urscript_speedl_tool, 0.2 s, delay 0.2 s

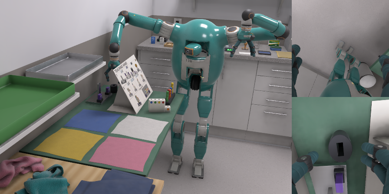R -204 690 2095, -1 100 0, 96 1 -27, 72, tips 0 -46 145, 12 43 147, -12 43 146. L 607 422 1869, 0 100 0, -96 0 -27, 126, tips 0 75 145, 12 -74 147, -12 -74 147. Base. Camera 776, 1 36 93, 100 -3 0

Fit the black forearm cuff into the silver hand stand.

speedl(in_tool([-0.010, -0.002, 0.056, 0.01, -0.02, -0.04]), a=5) # right
rq_move(139) # right
set_thumb([0.000, 0.027, 0.000]) # right
set_index([0.000, -0.013, 0.000]) # right
set_middle([0.000, -0.013, 0.000]) # right
speedl(in_tool([0.000, 0.000, 0.000, 0.00, 0.00, 0.00]), a=5) # left
rq_move(0) # left
set_thumb([0.000, 0.000, 0.000]) # left
set_index([0.000, 0.000, 0.000]) # left
set_middle([0.000, 0.000, 0.000]) # left
set_base([0.000, 0.000, 0.00])
